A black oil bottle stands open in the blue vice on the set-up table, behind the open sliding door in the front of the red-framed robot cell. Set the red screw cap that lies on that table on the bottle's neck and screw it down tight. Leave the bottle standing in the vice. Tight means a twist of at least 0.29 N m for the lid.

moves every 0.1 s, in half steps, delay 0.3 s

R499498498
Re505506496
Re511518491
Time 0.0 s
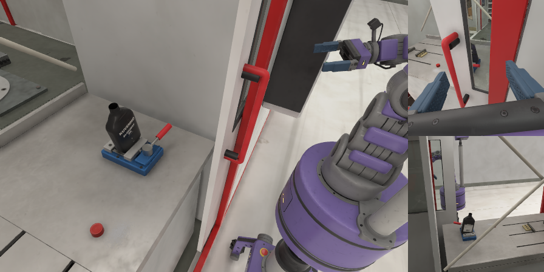C544 R602582434402521504501488599094e680535387

Re514526489
Re514528486
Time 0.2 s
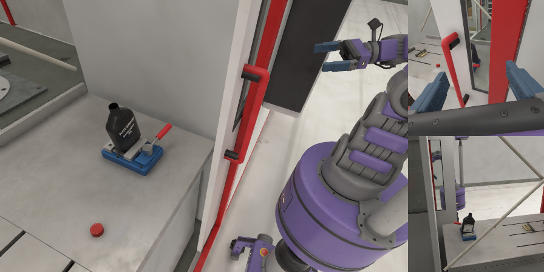C544 R602582435402521504501488599094e680535387

Re513528487
Re511528489
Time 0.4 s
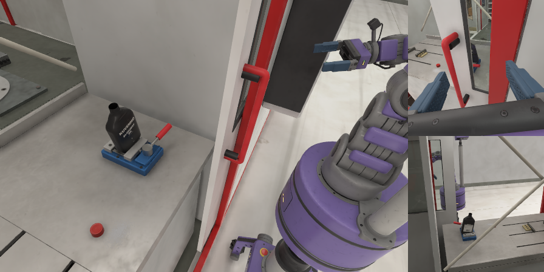C544 R601582434402521504501488599094e681537386

R495492491500498497500
R491476482504492492500
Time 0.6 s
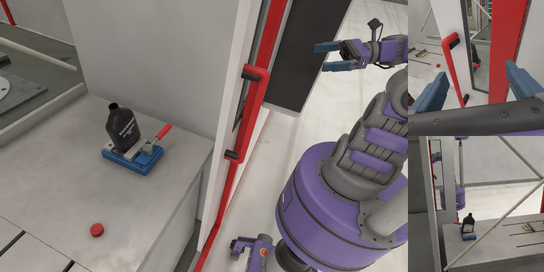C544 R602582435402521504501488599094e682540385

R481460469507486487500
R471448457510480480500
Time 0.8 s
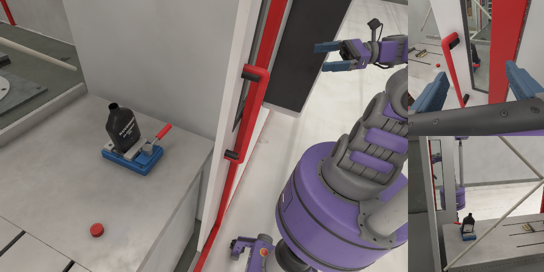C544 R601582434402521504501488599094e684543383

R462440446511476476500
R453434437515472473500
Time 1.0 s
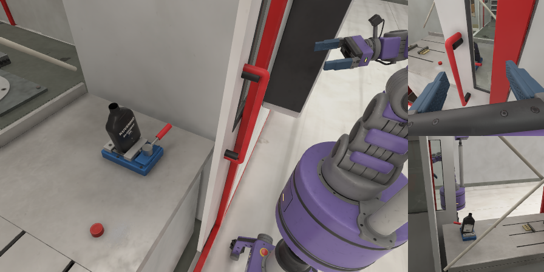C544 R601579432403525500497486599094e682540383

R445434434517470474500
R439438429520466474500
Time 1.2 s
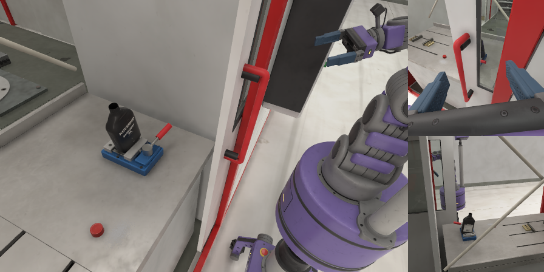C544 R598573427406534494488483598094e677533381

R430442428524462476500
R426450426528460481500
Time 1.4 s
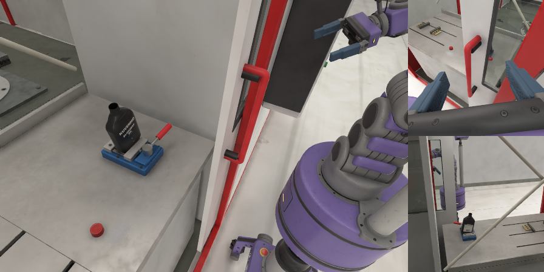C544 R593566421411544487476479595094e670523378

R428458427529460485500
R436470438527462489500e454468490
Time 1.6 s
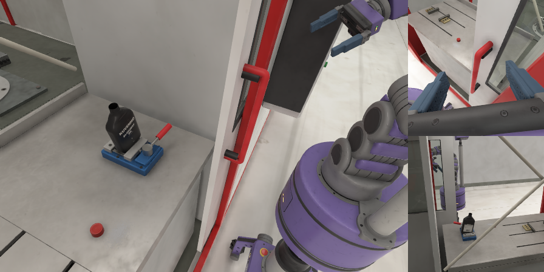C544 R586560413418554480462475589094e662514375

R444478448525464493500e463476496
R446482451525464496500e457474493
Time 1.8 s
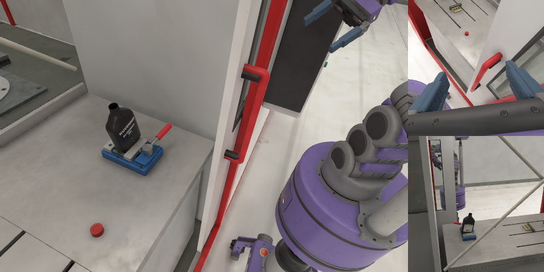C544 R578555406426563475447469579094e654507372

R438484444532456498500e431466477
R428488434536446500500e419468472
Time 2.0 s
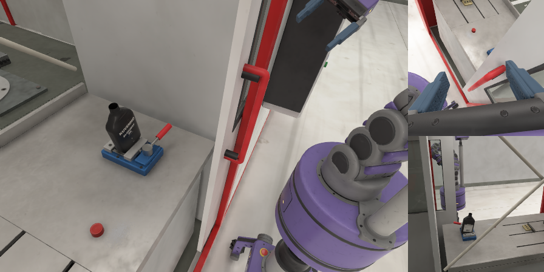C544 R572552399433569472435464567094e648502370

R422494429541438504500e417474469
R420500428542432508500e426482477
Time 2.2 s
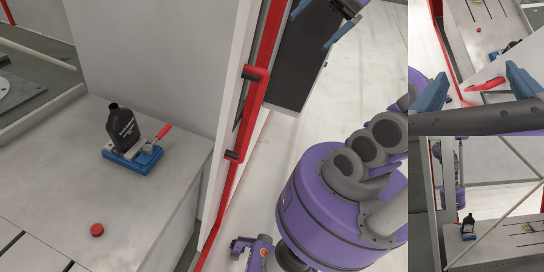C544 R566551394439573470426460553094e643499369

R422508426540426512500e438492493
R423516428541422516500e445496505
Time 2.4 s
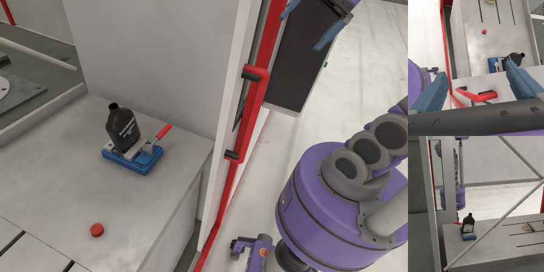C544 R558550387445578468417454530094e634496366

R424522430540420519500
R426528431540416522500
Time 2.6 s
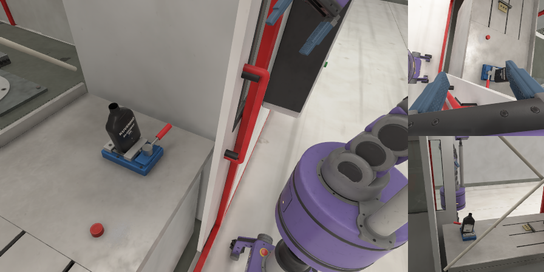C544 R549550379452581467414449500094e626493363

R427534436538416526500
R429540439537414527500
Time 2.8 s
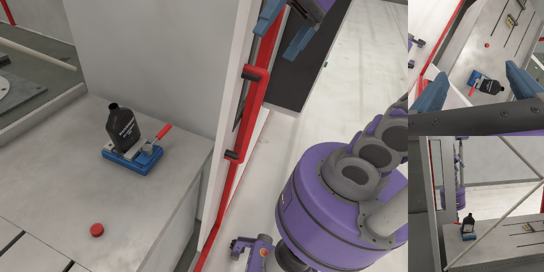C544 R541552371457584467422447467094e619493363

R430546446538414529500
R429552452536416530500
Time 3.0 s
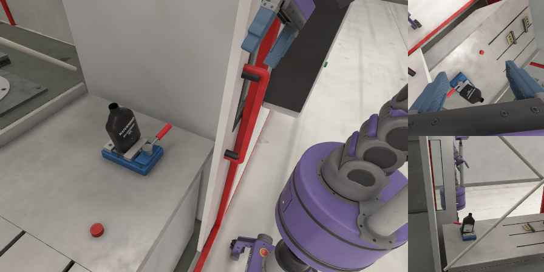C544 R533556364461586466441449437094e613493364

R429560459536418530500
R430570466536418530500
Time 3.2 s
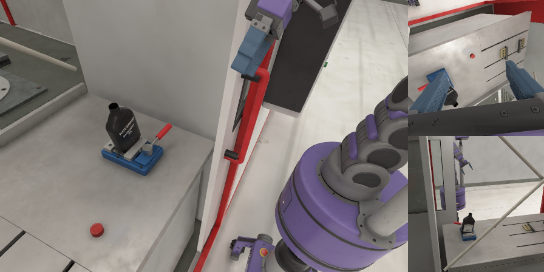C544 R525560357464587466470455416094e606494366

R429576474537418532500
R428586483540418532500
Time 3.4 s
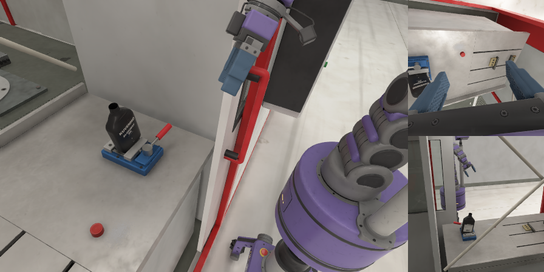C544 R519565353465588466495462408094e598496367

R431592493539422530500
R434600503539428528500
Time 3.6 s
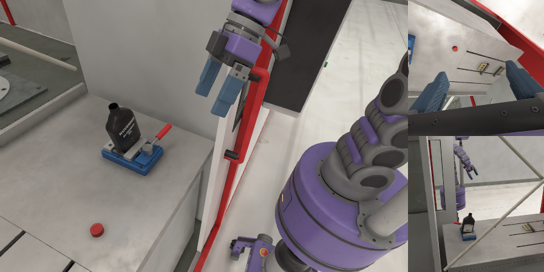C544 R509574349467589468535480408094e589498369

R437600511539432528500
R442604517541436526500
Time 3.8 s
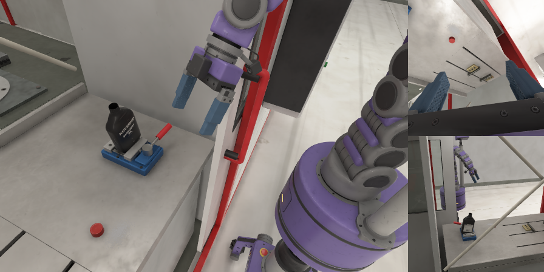C544 R501584347466590471562498422094e579502370

R449604525540442525500
R454606529539446523500
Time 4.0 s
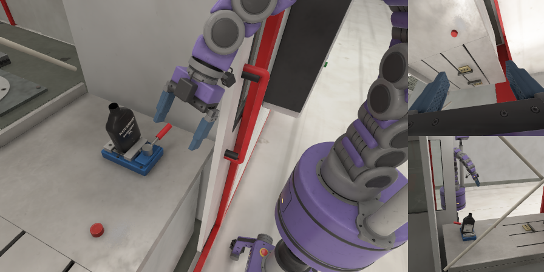C544 R493595348465590474580514442094e570508371

R456606532539448520500
R459608535542450521500
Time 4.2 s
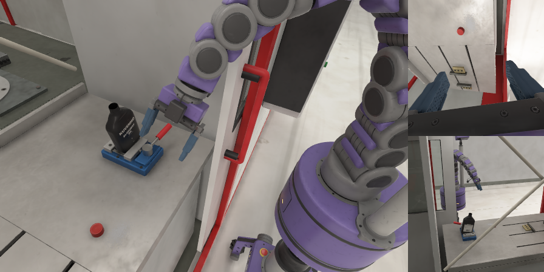C544 R487606349463590479589529465094e561514372

R464608536540454522500
R470610533539454520500
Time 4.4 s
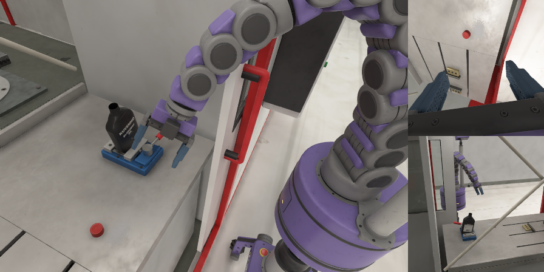C544 R481618352459590484591539489094e554521372

R476612531540458519500
R483612526540460522500e441590432
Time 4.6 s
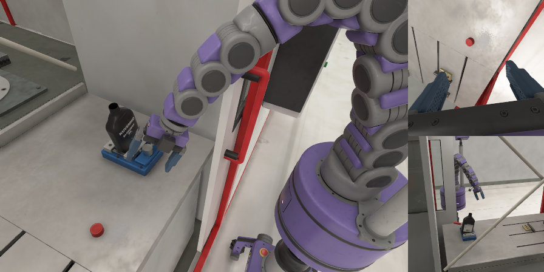C544 R476629356455589489588546512094e547528371

R493608521537464522500e450598427
R504594515530470519500e464598429
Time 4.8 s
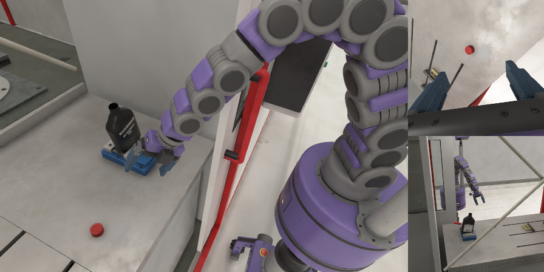C544 R472641359451587494581548533094e540536369

R509572511522478516500
R511552507516486510500
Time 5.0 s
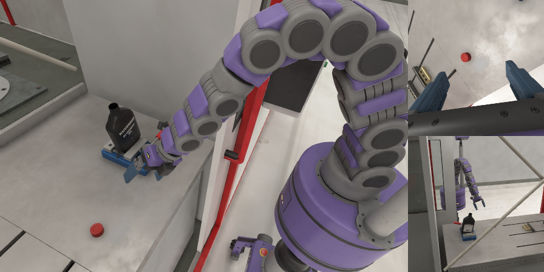C544 R470654361445583498571548551094e534545362

R509528505508492507500
R508510504502498503500
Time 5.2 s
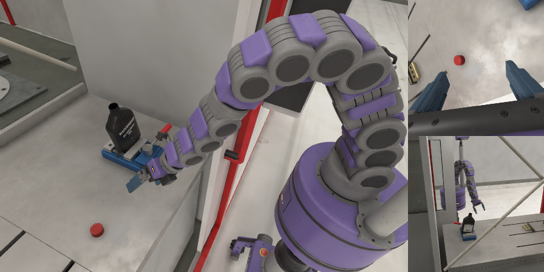C544 R470663362440580501562546563094e530555355

R505502503
hold
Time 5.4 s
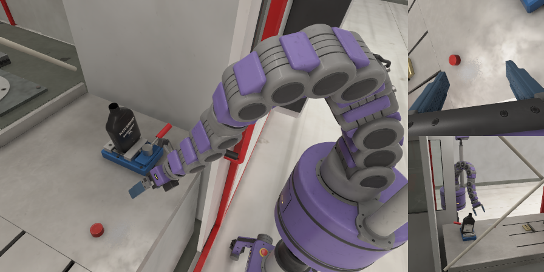C544 R470668362437578502557545568094e529562349

hold
hold
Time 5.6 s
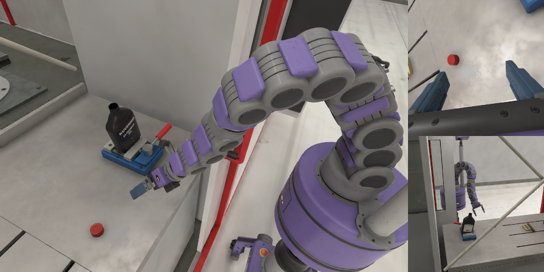C544 R471669362436577502557545569094e529564348

R504496502
R507494502
hold
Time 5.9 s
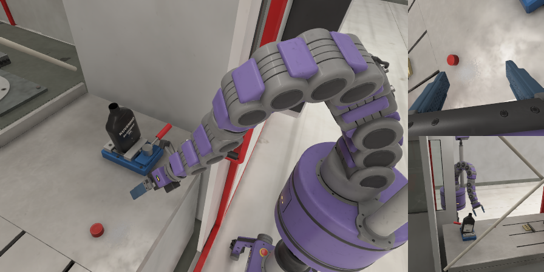C544 R471669363436577502557545569094e529565348

hold
hold
B500501500
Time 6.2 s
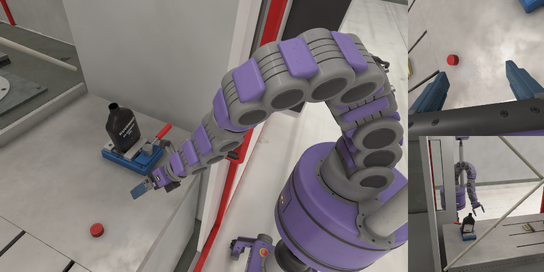C544 R471669363437577502557545569094e529564348

B503507499
B508519497
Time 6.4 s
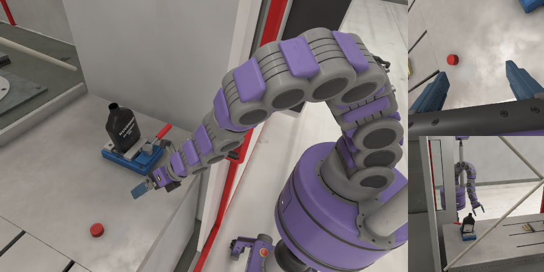C544 R471669363437577502557545569094e529564348

B514533495
B518544494
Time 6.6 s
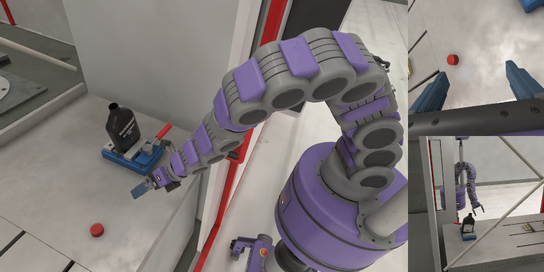C544 R471669363436577502557545569094e529564348

B522552494
B523554493
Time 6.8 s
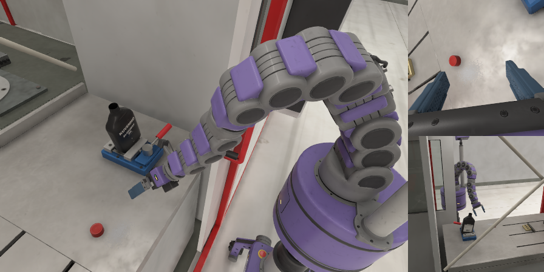C544 R468668362436577502557546568094e526564345

B522553493
B520547493
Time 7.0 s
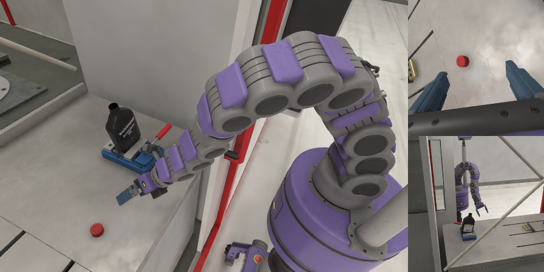C544 R460668354436577503558546567094e519565338

B517538495
B512526496
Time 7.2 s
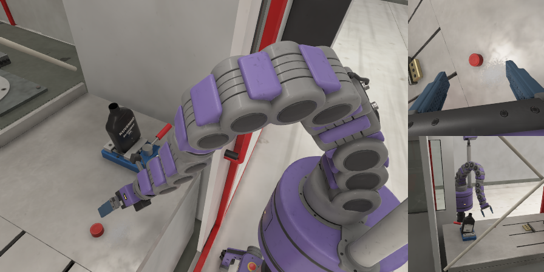C544 R452669347437577503559545567094e509565330

B506513498
hold
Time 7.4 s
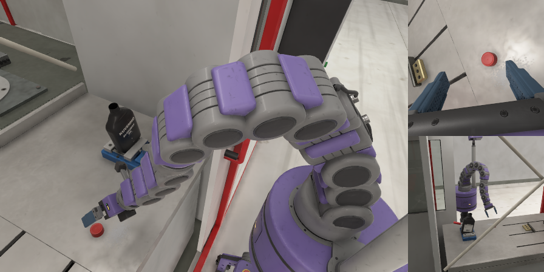C544 R442669339437577505560545567094e501564324

hold
hold
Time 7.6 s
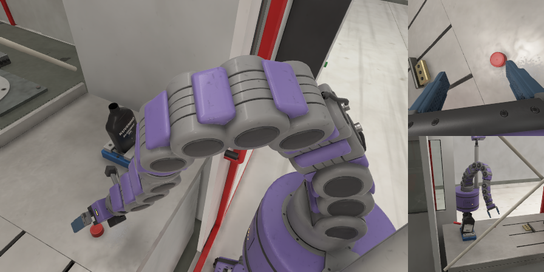C544 R438669336437577505560545566094e496564321

hold
hold
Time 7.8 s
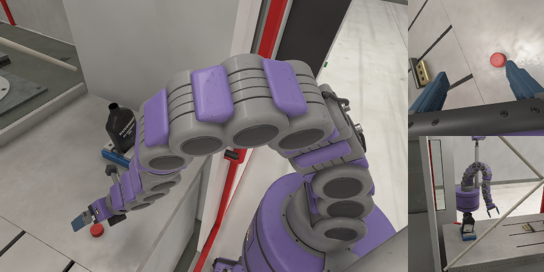C544 R439669337437577505560545566094e495564322

hold
hold
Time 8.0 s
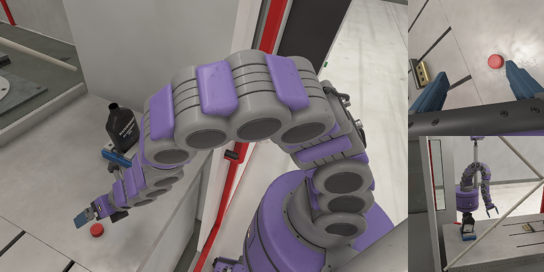C544 R439668339437577504560546566094e496564322

hold
hold
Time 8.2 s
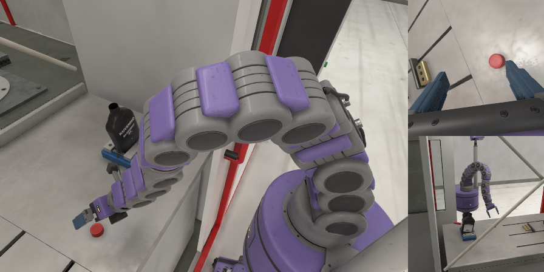C544 R439668338437577504560545566094e495564321

R495504504501496489500
R488512507504492479500
